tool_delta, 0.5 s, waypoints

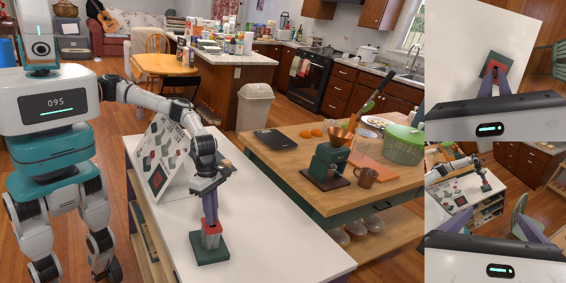R -614 283 611, 77 64 -4, -18 16 -97, 128. L 65 659 698, 18 97 -15, -63 -1 -78, 15. Base. Camera 793, 5 47 88, 99 -10 0

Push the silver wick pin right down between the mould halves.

R500500500 L500500502500499500540 B500500500
